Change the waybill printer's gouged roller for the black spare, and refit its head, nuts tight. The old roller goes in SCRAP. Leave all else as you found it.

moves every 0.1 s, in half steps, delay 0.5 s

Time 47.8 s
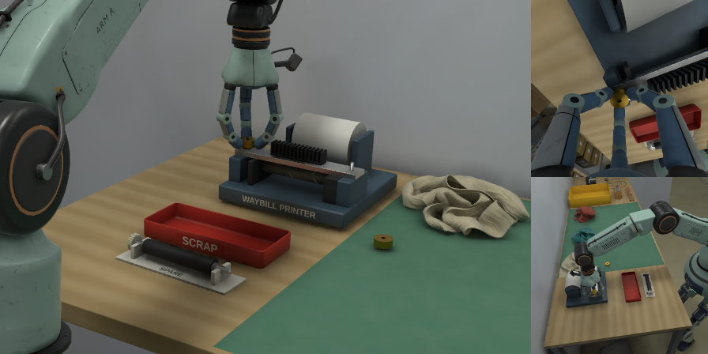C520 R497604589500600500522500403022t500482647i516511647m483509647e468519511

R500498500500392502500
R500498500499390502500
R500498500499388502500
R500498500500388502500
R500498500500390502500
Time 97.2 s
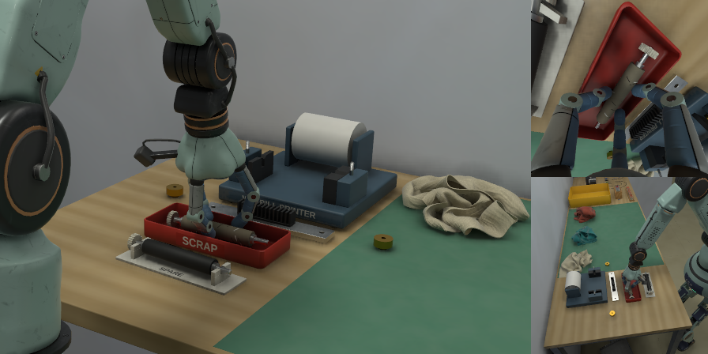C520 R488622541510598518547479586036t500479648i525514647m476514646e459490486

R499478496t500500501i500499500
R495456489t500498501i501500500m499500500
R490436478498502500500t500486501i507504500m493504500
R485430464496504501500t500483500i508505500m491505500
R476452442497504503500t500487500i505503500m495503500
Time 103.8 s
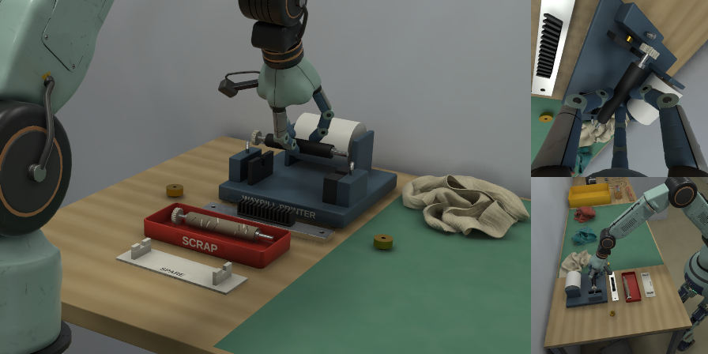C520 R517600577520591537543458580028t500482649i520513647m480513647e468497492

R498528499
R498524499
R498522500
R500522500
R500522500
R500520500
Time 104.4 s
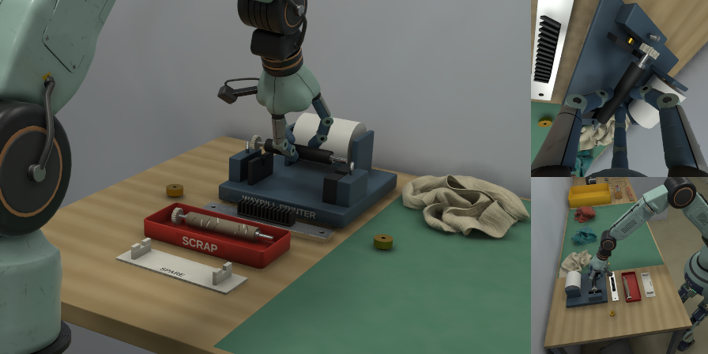C520 R517603577519591538545458579028t500482649i520513647m480513647e468498492

R500512498
R500504498
Rt500509497m503494498
hold
Rt500510496
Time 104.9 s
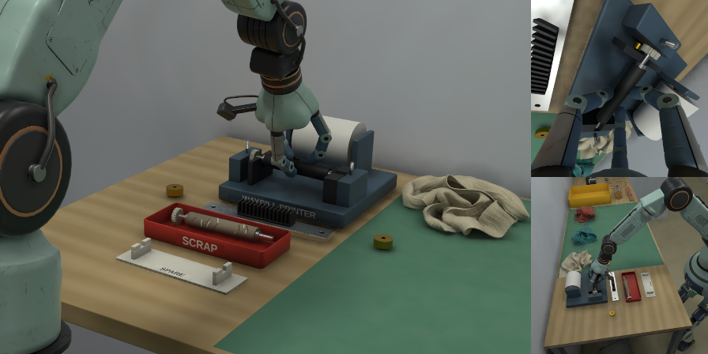C520 R517610577519591538545458579028t500482649i520513647m480513647e470501495

Rt500512495
Rt500509496i497494498m502495499
Rt500503499i499498500m501498500
Rt500498500i501500500m499500500
Rt500496500i503501500m497501500
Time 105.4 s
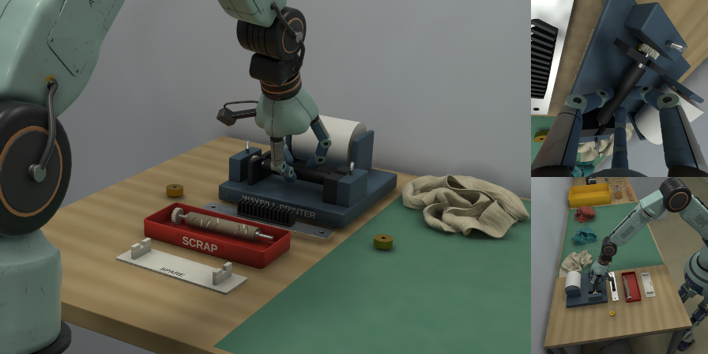C520 R517611577519591538545458579028t500482649i520514647m480513647e470501495

Rt500495500i505502500m495502500
Rt500482498i515506499m485506499
Rt500486498i516506499m483506499
Rt500491498i510503499m489504499
Rt500499499i499499500m500499500
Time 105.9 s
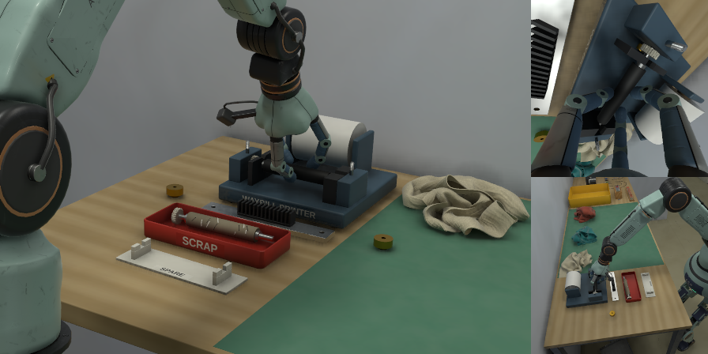C520 R517611577519591538545458579030t500481649i520515647m480514647e470501495

Ri494497500m506497500
hold
Ri497498500
hold
hold
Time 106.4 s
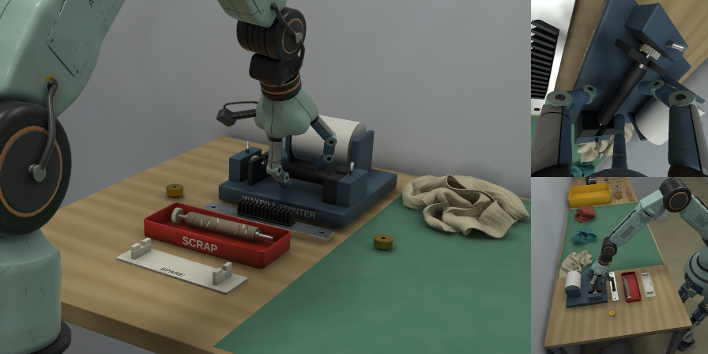C520 R517611577519591538545458579062t500465647i535521646m464521646e470501495

R500496500
R496480493
R492462485499500502500
R491456480491500504500
R491462480483500508500
R488480474476500510500
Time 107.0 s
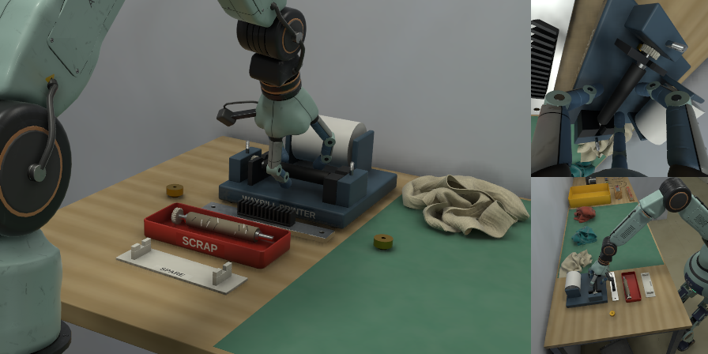C520 R517611577519591538545458579053t500466646i530517647m470517646e470501495

R481498465474500510500
R478514460474500512500
R477522458476498512500
R478524460476498512500
R478522462478500511500
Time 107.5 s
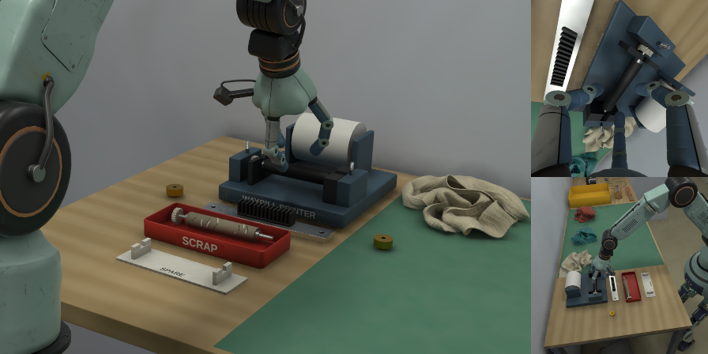C520 R514602572515594530546466582053t500466646i529517647m470517646e467497491

R485518471482500509500
R491512480487500505500
R496506491
R497502497
hold
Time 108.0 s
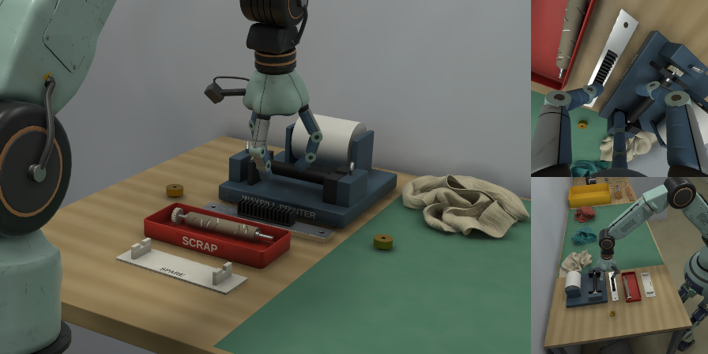C520 R508606562505599510548489587053t500466646i529517647m470517646e468498493

hold
hold
R500520500500498500500
R500538500498496500500
R500542500
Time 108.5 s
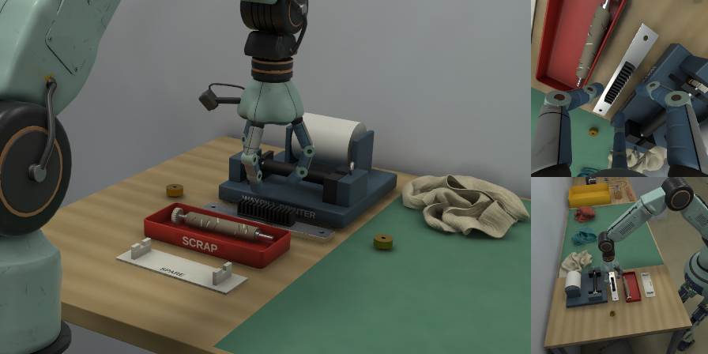C520 R506609557500600500548500588053t500466646i529517647m470517646e469500494

R500534500500498500500
R500530498
R500524500
R500514500
hold
hold
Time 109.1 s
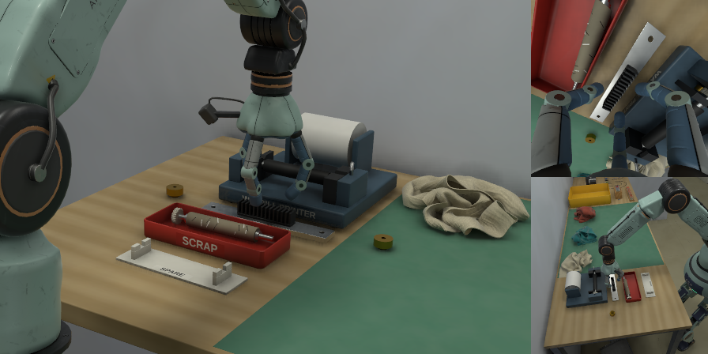C520 R506617557500600499546501589053t500466646i529517647m470517646e470503497

hold
Rt500504502i497498501m503498501
hold
Rm503498501
Rt500504501i496498500m503498500
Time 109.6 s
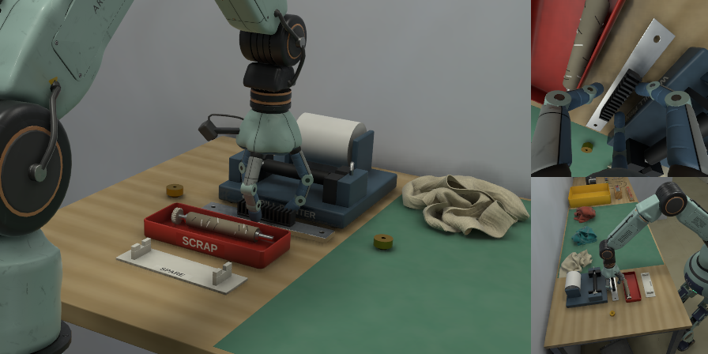C520 R506621557500600500546500589053t500466646i529517647m470517646e471505499

Rt500504501i496497500m504498500
Rt500504501i496497500m504498500
Rt500506500i496497500m504498500
Rt500507500i495497500m504497500
Rt500507499i495497499m504497500
Rt500508498i494496498m504498499
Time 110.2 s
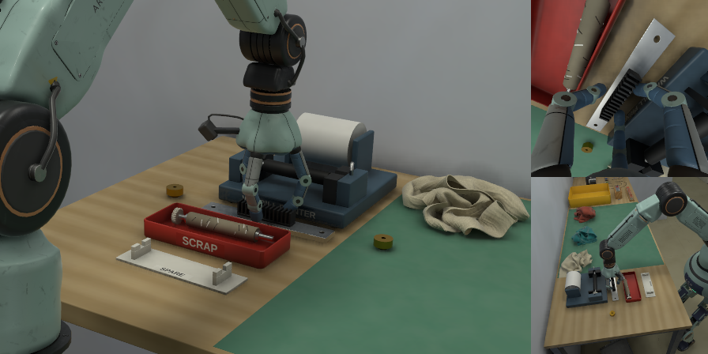C520 R506621557500600500546500589045t500470648i526515647m473515647e471505499

Rt500508498i493495497
Rt500509498m504498499
R500498500t500509497i495494497m505496498
R500488500t500511496m504495499
R500474502t500513494i497492497m504493498
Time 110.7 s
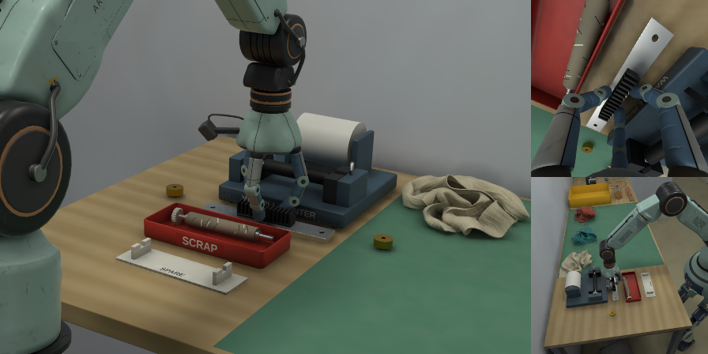C520 R506621557500600500546500589030t500479649i520512648m479512647e471505499

R504452509i498492498m503492498
R511434518500502500500
R517426529
R523426542
R529430553500502500500
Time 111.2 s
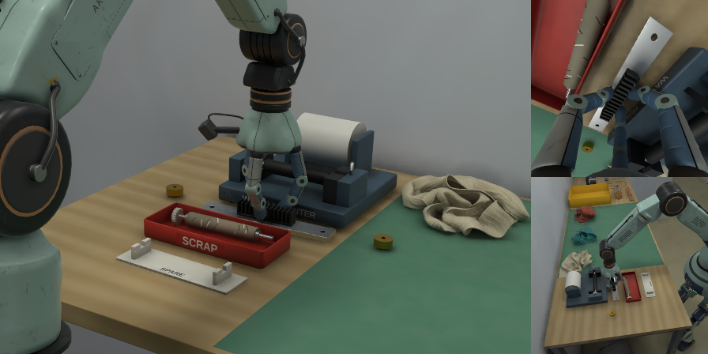C520 R506619557500600499546500589024t500483649i517512646m482513647e471504498

R533440560
R534458566
R534478564500502500500
R523504542
R511522518
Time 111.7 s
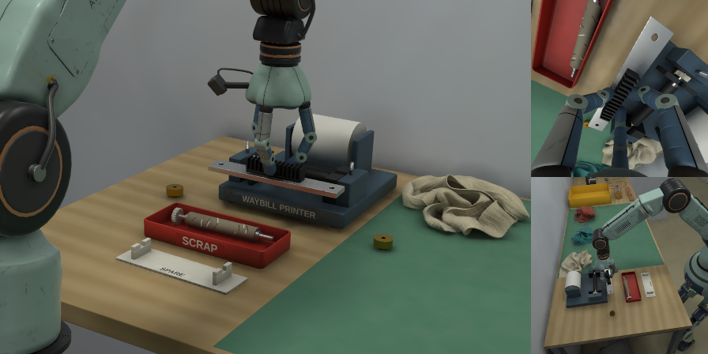C520 R510601564500600500547500588024t500483648i517512647m482512647e471503497

R501518504
hold
hold
hold
hold
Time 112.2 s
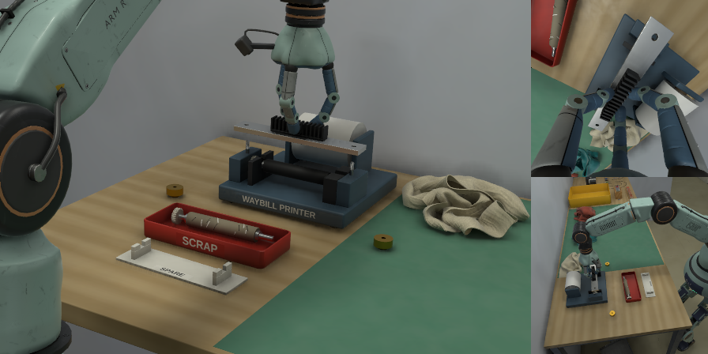C520 R518595578499600499548501588024t500483648i517512647m482512647e476516505

R500500500500502498500
R500504500498506499500
R498506500
R498510500
R500512498500502498500
R500512498
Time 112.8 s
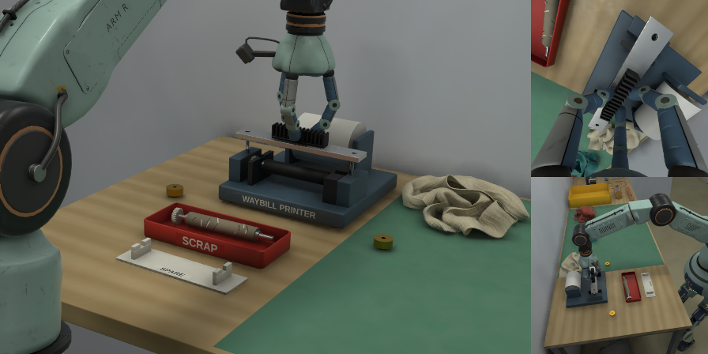C520 R517597578500600500548501588024t500483648i517512647m482512647e476516505

hold
hold
hold
R500506500
R500516500
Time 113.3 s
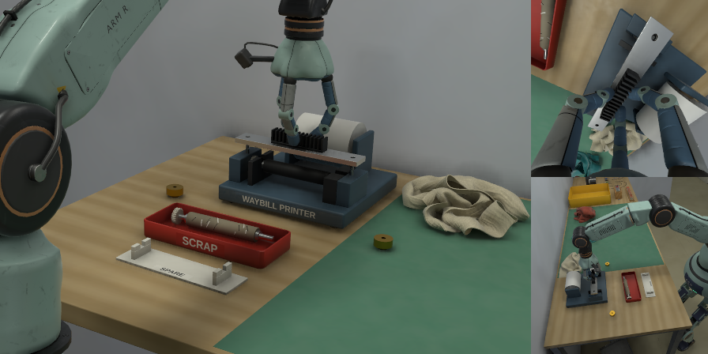C520 R517599578501600498551501586024t500483648i517512647m482512647e476517506

R500518500
R500516500
R500508500
R500502500
hold
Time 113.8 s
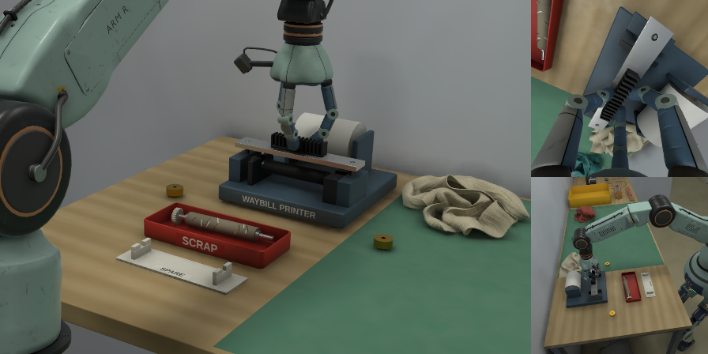C520 R517601578501600498551501586024t500483648i517512647m482512647e476517506

hold
R500502500t500506497i499496499m501496499
Rt500499500i499500500m501500500
Rt500498500i502501500m498501500
Rt500496500i504502500m496502500
Rt500489499i509504500m491504500
Rt500490498i509503500m492503499
Rt500495499i504501500m497500500
Rt500500499i499498500m502498500
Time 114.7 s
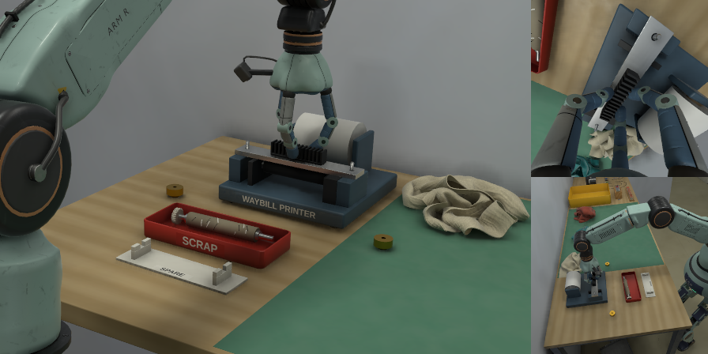C520 R517604579501600498551501586026t500481649i517513647m482513647e476518507

Rt500502500m503497500
hold
R500488500t500501500
R500468500
R508454490500492502500
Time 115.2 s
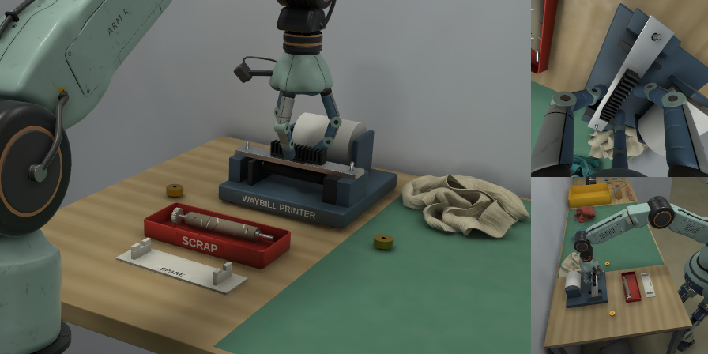C520 R517604578501600498551501586042t500472647i525515647m475515647e476518507

R519448475500480502500
R535464457500472502500
R550494436500470502500
R560520424500468502500
R559534422500468502500
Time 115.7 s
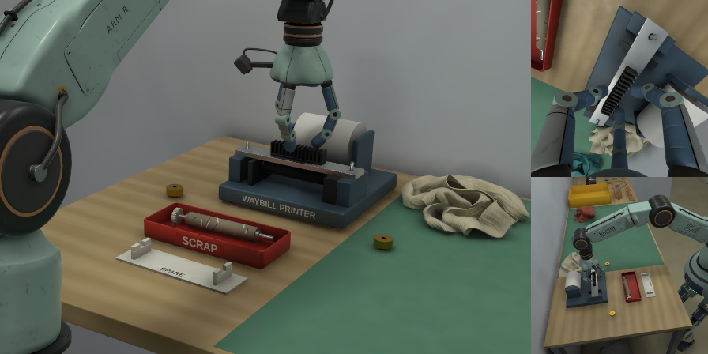C520 R518598578501600498549501587038t500473647i523514647m477513647e476516505

R558542424500468500500
R556546427500468500500
R553550431500470502500
R552554434500470502500
R544548444500474500500
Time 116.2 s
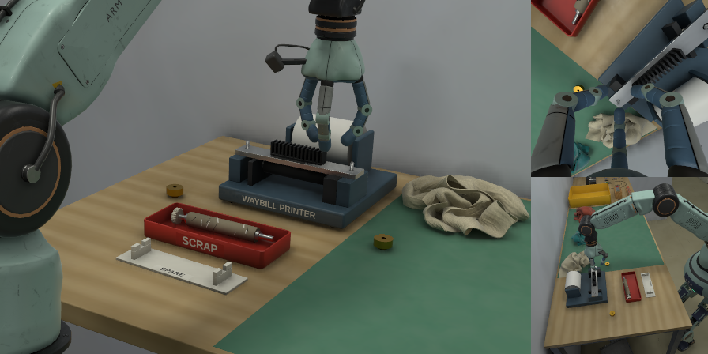C520 R531598561500600500522500597038t500473647i523514647m477513647e481508496

R531536458500480500500
R517520475500488500500
R508508490
hold
hold
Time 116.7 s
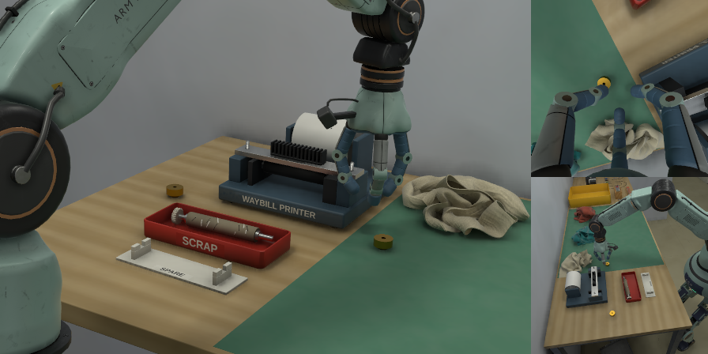C520 R544610544500600500496500600038t500473647i523513647m477513647e487508492

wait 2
R500518500
R500534500
R500538498
R500532498
R502526500
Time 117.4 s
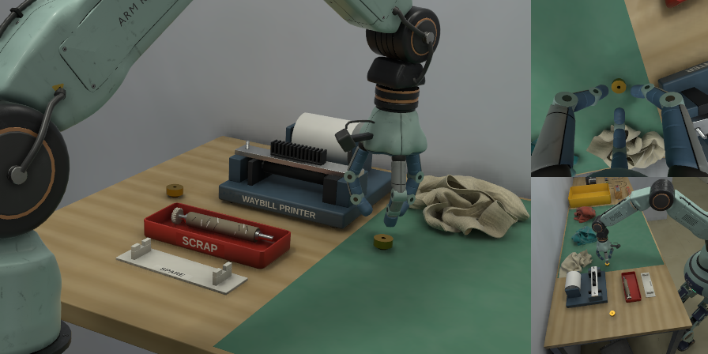C520 R548614539500600500489500599038t500473647i523513647m477513647e490510490

R502522500
R500512500
hold
hold
hold
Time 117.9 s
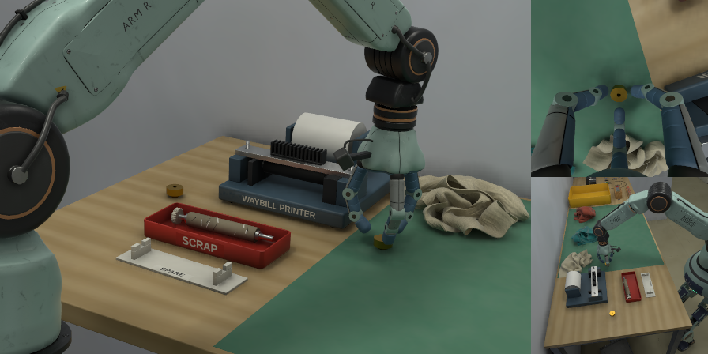C520 R548622539500600500489500599038t500473647i523513647m477513647e493514492

Rt500506500i496497500m505497500
R500500500500498500500
Rt500506500i496498500m505497500
R500500500500496500500t500506500i495498500m505497500
Rt500506500i496498500m505497500
R500498500500496500500t500501500i496497500m501500500
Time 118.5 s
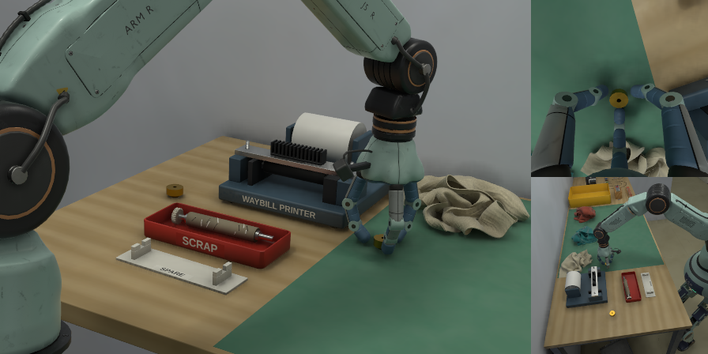C520 R548624539500600500489500599037t500473647i523513647m477513647e493514492

R500490500500486500500t500504498i496497498m505497497
R500478502500470500500t500508496i491494495m510493494
R498462509500446500500t500511495i488493493m513492493
R493448520500424500500t500509496i490495495m510494495
R488444534500408502500m511493495
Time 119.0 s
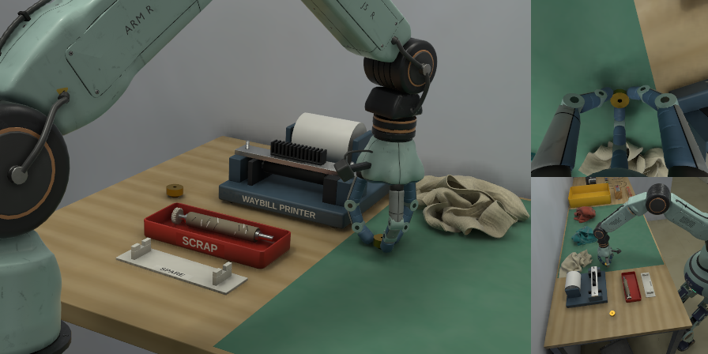C520 R548624539500600500487500599024t500481648i518511647m483510648e493514492

R482442545500400502500t500510496i489494495m512492494
R480444552500396502500t500511495i488493494m514492493
R482446552500398502500i487493493m515491492
R480450554500398502500
R479456557500400502500
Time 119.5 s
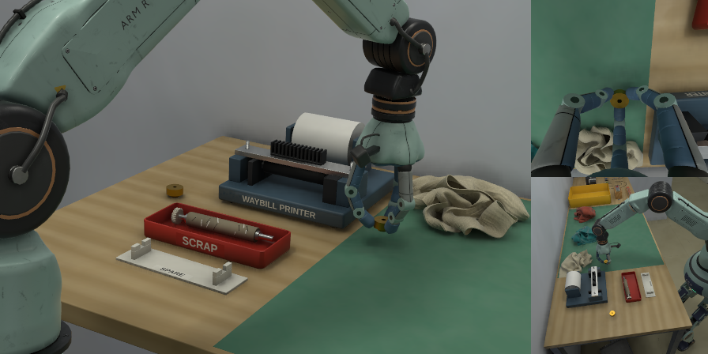C520 R547616541500600500450500586022t500482647i517509646m483510647e491511492

R478470561500398502500
R481488556500406502500
R485510539500430502500
R492522518500458500500
R498516507500480500500
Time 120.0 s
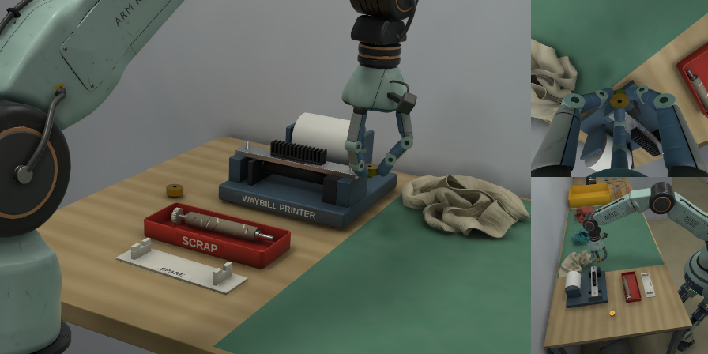C520 R542601555500600500400500508021t500482647i516510646m483510647e486511495

hold
R500500500502500500500
hold
hold
R502506500
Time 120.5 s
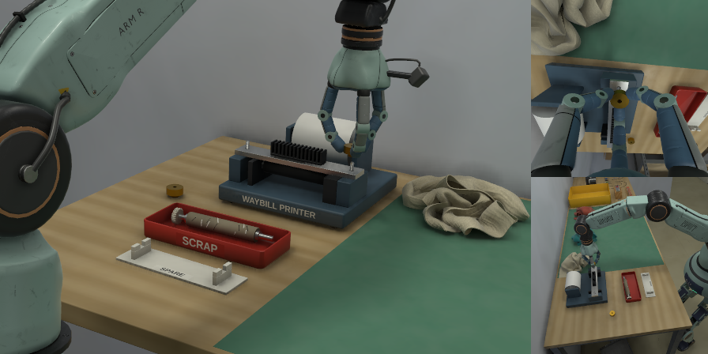C520 R537600567500600499422500438021t500482647i516510646m483510647e486518501

R502512500
R502514500
R502512500
hold
R500502500
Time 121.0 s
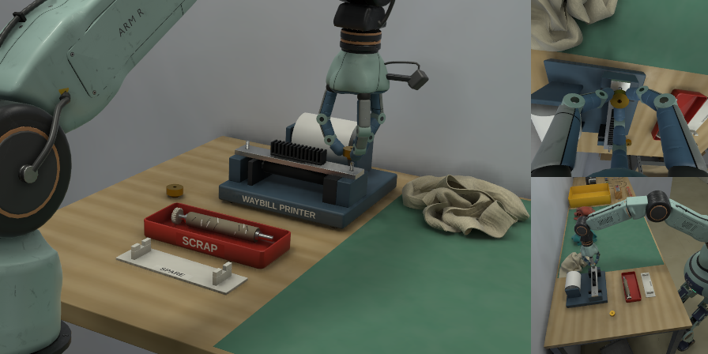C520 R537600567500600500422500437021t500482647i516510646m483510647e486517501

hold
hold
R500504500500506500500
R500510500500518500500
R500508500500554500500
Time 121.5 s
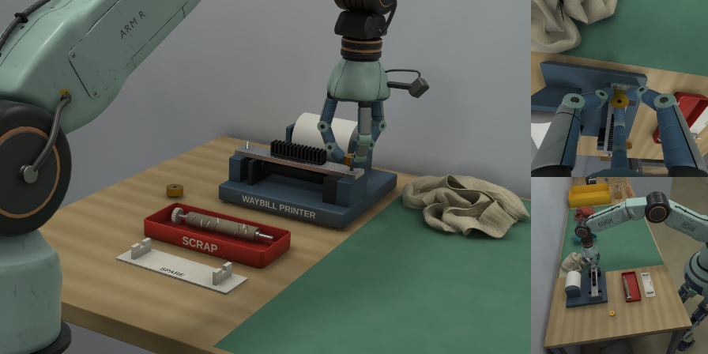C520 R538603567500600500422500437021t500482647i516510646m483510647e486518501

R500504500500590498500
R500504500498606499500
R500504500500608498500i486494494m513489493
R500504500500610498500
R500504500500610498500
R500506502500612498500
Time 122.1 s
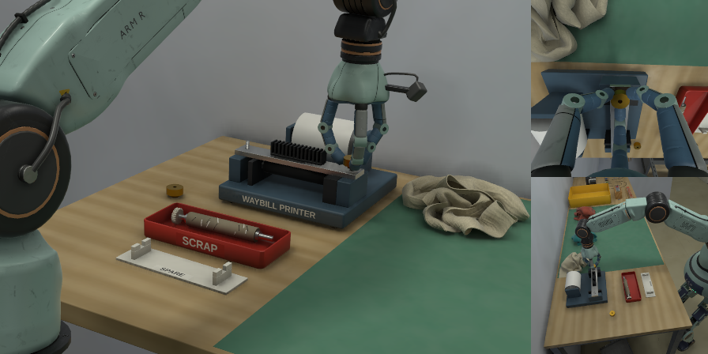C520 R538604567500600500407500462021t500483646i517510646m484510646e486518501

R500504502500612498500
R500504502500612498500
R500506502500610498500
R500504502500612498500
R500504502500610500500
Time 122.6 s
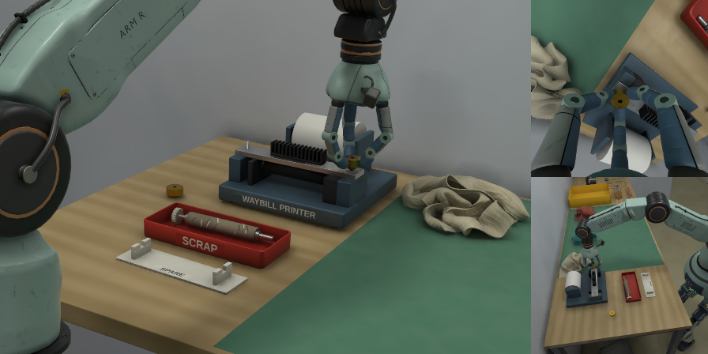C520 R538604567500600500414500551021t500483646i517510646m484510646e486518501

R502506501500610498500
R502506501500612498500
R502504501500610498500
R502504500500608498500
R502506500500610498500
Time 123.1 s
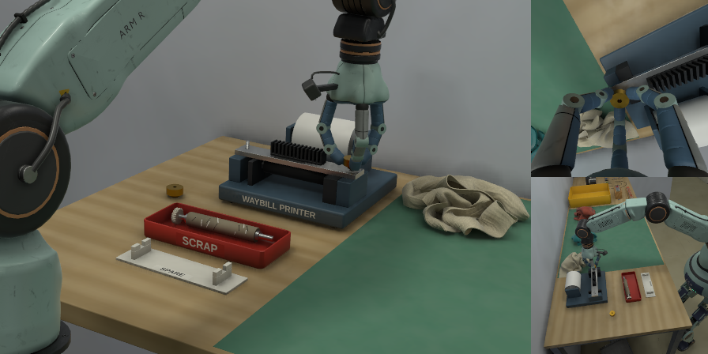C520 R538604567500600500501500600021t500482647i517509646m484509646e486518501

R502506500500612498500
R502504500499612496500
R502506500499612496500
R502506500500610498500i487496494
R502506500500610498500
